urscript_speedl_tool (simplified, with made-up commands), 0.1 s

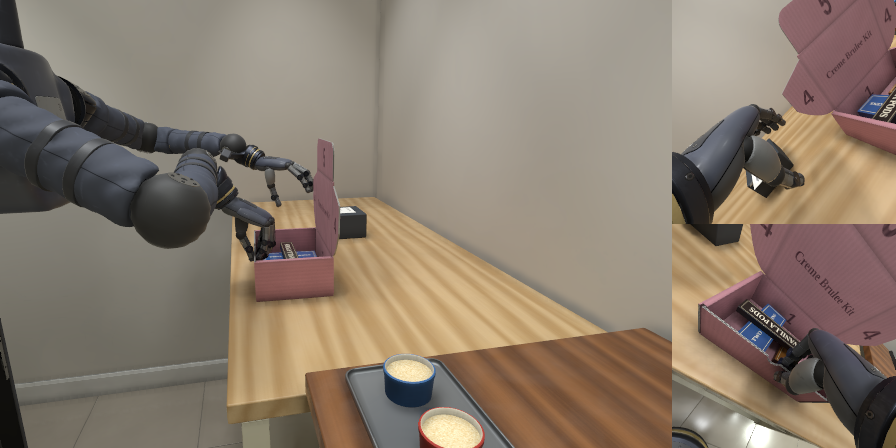R -172 289 874, 0 100 1, 96 -1 27, 0, tips 16 38 124, 21 50 125, 5 49 125, -12 47 122, -27 48 108. L -119 211 1160, 43 90 -11, -87 44 22, 84, tips 15 3 124, 22 -96 125, 4 -97 126, -13 -97 121, -27 -97 106. Base. Camera 357, 0 25 97, 100 0 0

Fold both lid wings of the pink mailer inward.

right: speedl(in_tool([-0.004, 0.001, 0.017, 0.00, 0.00, 0.00]), a=5)
right: rq_move(255)
right: set_thumb([0.000, 0.000, 0.000])
right: set_index([0.000, 0.000, 0.000])
right: set_middle([0.000, 0.000, 0.000])
right: set_ring([0.000, 0.000, 0.000])
right: set_little([0.000, 0.000, 0.000])
left: speedl(in_tool([0.011, -0.095, 0.065, -0.01, 0.06, 0.10]), a=5)
left: rq_move(31)
left: set_thumb([0.000, 0.000, 0.000])
left: set_index([0.000, 0.000, 0.000])
left: set_middle([0.000, 0.000, 0.000])
left: set_ring([0.000, 0.000, 0.000])
left: set_little([0.000, 0.000, 0.000])
set_base([0.000, 0.000, 0.00])
